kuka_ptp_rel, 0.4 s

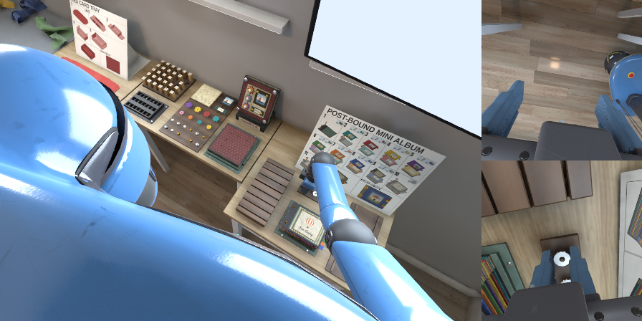R joints -25 32 35 0 -67 -66, 535 -1 26, 0 0 -100, 100 2 0, 22. L joints 70 27 76 0 -103 -70, 258 698 200, 0 0 -100, 0 -100 0, 94. Torso joints 831. Base. Camera 85 35 938, 40 25 -88, 54 -84 0

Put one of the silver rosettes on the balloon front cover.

R: PTP_REL {A1 0.00, A2 -0.77, A3 2.26, A4 0.00, A5 -1.48, A6 0.01}
R: GRIP(0.0)
